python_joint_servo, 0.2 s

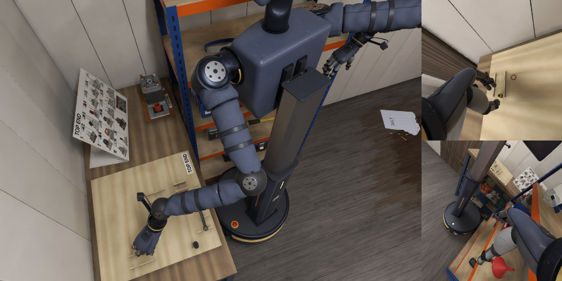R joints 72 143 -117 115 124 -70 -132, 18 -467 242, 0 0 -100, 13 99 0, 96, tips 15 -12 123, 21 106 124, 4 106 125, -13 107 122, -28 104 102. L joints -60 7 58 98 21 -47 60, -81 645 89, 1 0 -100, 21 -98 0, 30, tips 15 -24 124, 24 -69 125, 6 -70 125, -10 -41 66, -21 -39 59. Torso joints 930. Base. Camera -430 560 1135, 47 -30 -83, -59 -81 -4
right.servo_j([1.254, 2.496, -2.050, 2.016, 2.159, -1.221, -2.300])
right.gripper.move(0.096)
right.move_thumb(0.015, -0.012, 0.123)
right.move_index(0.021, 0.106, 0.124)
right.move_middle(0.004, 0.106, 0.125)
right.move_ring(-0.013, 0.107, 0.122)
right.move_little(-0.028, 0.104, 0.102)
left.servo_j([-1.041, 0.119, 1.017, 1.713, 0.369, -0.815, 1.053])
left.gripper.move(0.030)
left.move_thumb(0.015, -0.024, 0.124)
left.move_index(0.024, -0.069, 0.125)
left.move_middle(0.006, -0.070, 0.125)
left.move_ring(-0.010, -0.041, 0.066)
left.move_little(-0.021, -0.039, 0.059)
torso.move(0.930)
base.move(0.000, 0.000, 0.000)

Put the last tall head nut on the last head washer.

right.servo_j([1.254, 2.496, -2.051, 2.015, 2.159, -1.221, -2.300])
left.servo_j([-0.996, 0.119, 1.037, 1.671, 0.323, -0.847, 1.095])
left.move_ring(-0.010, -0.040, 0.066)
